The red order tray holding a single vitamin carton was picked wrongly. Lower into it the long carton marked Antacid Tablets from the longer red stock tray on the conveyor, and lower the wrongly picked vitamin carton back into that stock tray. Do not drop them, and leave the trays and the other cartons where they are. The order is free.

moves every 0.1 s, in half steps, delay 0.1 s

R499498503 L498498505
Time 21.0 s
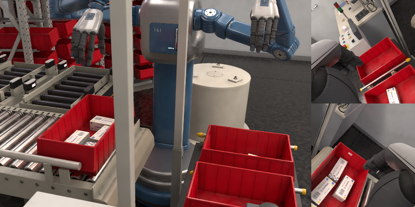C525 R437609608500600500473500404136t521485675i530648677m506649678r482650673l460647646e375579722 L609594614499600500527500596137t521515675i530352677m506351678r482350673l460353646e672619688

Ri499500500m500498500
Ri497500500m500473498r500485502l500497502 L499496503
Ri494500500m501437479r501441491l502469509
Ri493500499m502422446r502416458l509424494
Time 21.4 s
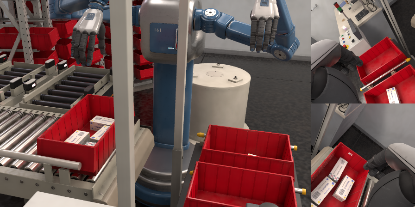C525 R437609608500600500473500404134t521485675i528648677m506632677r482640674l460645647e375579722 L609594614499600500527500596137t521515675i530352677m506351678r482350673l460353646e672619688

Rm503444439r503429424l511413455
Rm502476456r501467433l506445432
Rm501495483r501494464l502484451
Rm500498491l501501481
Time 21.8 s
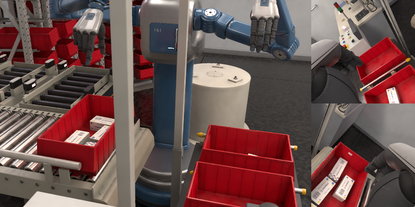C525 R437609608500600500473500404097t521484675i522643678m509562613r485557599l470553597e375579722 L609594614499600500527500596137t521515675i530352677m506351678r482350673l460353646e672619687

Rm500500493r501500498l501502495
Rl500502495
Rl500501496 Li501500500m501500500r500515502l500503502
Li503500500m502500500r501559491l502531509
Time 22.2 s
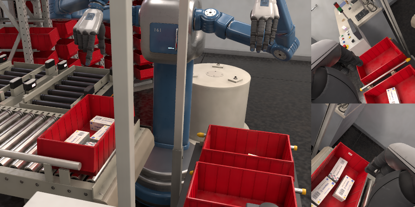C525 R437609608500600500473500404097t521484675i522643678m509562606r486557594l469556586e375579722 L609594614499600500527500596137t521515675i530352677m506351678r482350673l460353646e672619687

Lm503500500r502584458l509576494
Li503499500r503572424l511587455
Lr501533433l506555432
Lr501507469l502516451
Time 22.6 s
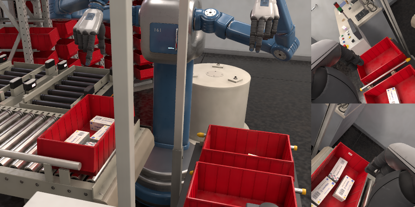C525 R437609608500600500473500404097t521484675i522643678m509562605r486557594l469556585e375579722 L609594614499600500527500596137t521516675i533351677m509351678r485442614l469442623e672619687

Ll501499481
Lr501500497l501498495
R498502505 L500502504r501499495l500499495
R498512505e504516494 L500510504l500499496e496516495
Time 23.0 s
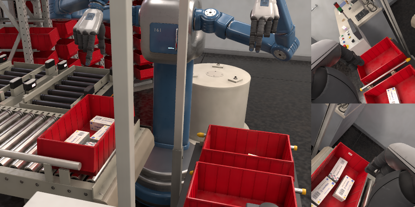C525 R437609608500600500473500404097t521484675i522643678m509562605r486557594l469556585e375579722 L609594614499600500527500596137t521516675i534352677m509351678r486444597l470445588e672619687

R499524503e504530494 L497524503e493530494
R499536503e504540494 L496538501e494540496
R499546503e502544495 L498546501e501544502
R499546503e502548495 L500544504e500544500
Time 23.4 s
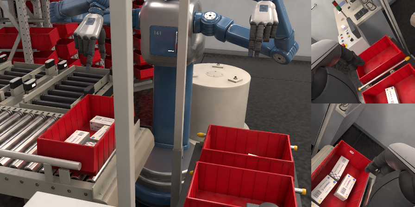C525 R437615608500600500473500404097t521484675i522643678m509562605r486557594l469556585e375584722 L609601614499600500527500596137t521516675i534352677m509351678r486443594l470444585e672624688

R499538503e504544494 L498536505e496542495
R498534505e504542494 L498534505e493542492
R498538505e504544494 L497536503e493544494
R499536503e504542494 L499536503e495540493
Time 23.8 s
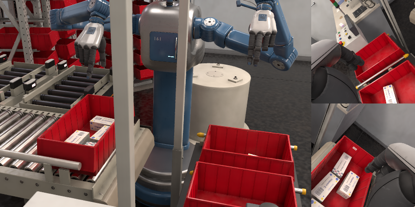C525 R437625608500600500473500404097t521484675i522643678m509562605r486557594l469556585e375593722 L609610614499600500527500596137t521516675i534352677m509351678r486443594l470444585e673633689

R499540503e504544494 L499538503e496544495
R499540503e504546494 L500540504e496546495
R499542503e504546494 L497542503e496546495
R499540503e504546494 L497540503e493546494
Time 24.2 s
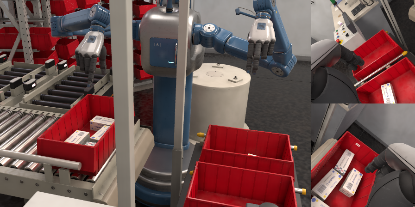C525 R437633608500600500473500404097t521484675i522643678m509562605r486557594l469556585e375602722 L609618614499600500527500596137t521516675i534352677m509351678r486443594l470444585e673642689

R497536503e504542494 L499534503e493542494
R497534503e502540495 L499532503e496538495
R500534504e504538494 L500532504e496536495
R500530504e504538494 L498530505e493538492
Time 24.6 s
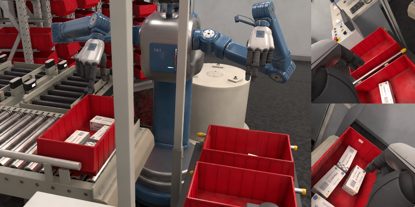C525 R437642608500600500473500404097t521484675i522643678m509562605r486557594l469556585e375611722 L609627614499600500527500596137t521516675i534352677m509351678r486443594l470444585e672650688

R499520503e506532493 L499520503e491532486
R499508503 L499508503e491518488
hold
hold
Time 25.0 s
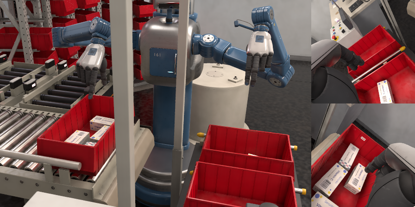C525 R437647608500600500473500404097t521484675i522643678m509562605r486557594l469556585e375617722 L609631614499600500527500596137t521516675i534352677m509351678r486443594l470444585e672656687

hold
R497500503
Rt500501500i499500500
R496500495499506498500t500504501i499497500
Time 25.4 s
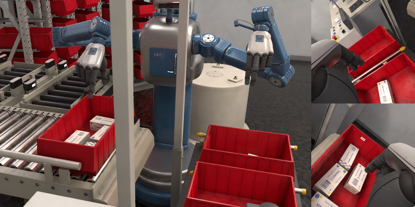C525 R437646608500600500473500404097t521484675i522643678m509562605r486557594l469556585e375617722 L609631614499600500527500596137t521516675i534352677m509351678r486443594l470444585e672656687

R495502487498512494500t500508501i500494500
R495502474497518492500t500510501i500491500
R494500466495524493500t500511501i500491500
R494498462495530491500t500510500i500490500
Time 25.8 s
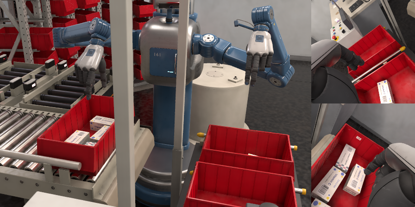C525 R436647604504600498463500407082t522494677i521634678m509562605r486557594l469556585e377617720 L609631614499600500527500596137t521516675i534352677m509351678r486443594l470444585e672656687

R493498458494534489500t500510500i500490500
R494498455492534490500t500511500i500489500
R493498453490534491500t500511500i500489500
R494498455490536491500t500511500i500490500
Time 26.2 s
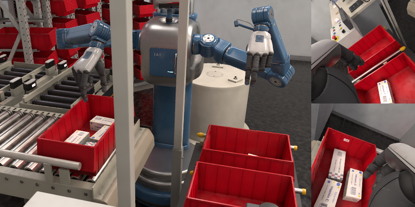C525 R435647593511599492442500419063t522507677i521621678m509562605r486557594l469556585e383617714 L609631614499600500527500596137t521516675i534352677m509351678r486443594l470444585e672656687

R492498456490536491500t500510500i500496500
R494500455489534493500t500499500
R495500457489534493500t500507500i501491499m500500498r500500498l501500498
R495500457487536494500t500499500i500499500m501500500r500500499l501500500
